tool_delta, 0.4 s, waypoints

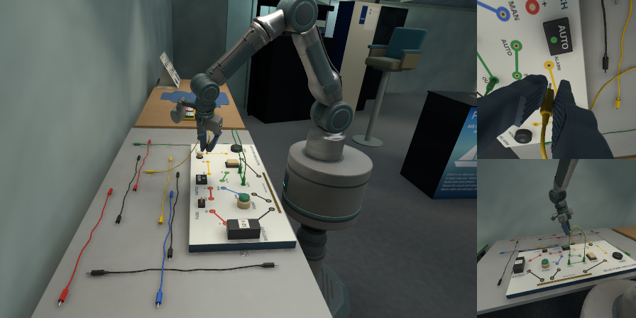R -94 461 1028, -1 96 28, -93 -11 34, 12. Base. Camera 629, 3 44 90, 100 -7 0

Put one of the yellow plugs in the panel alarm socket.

R491498591504483502496 B500500500
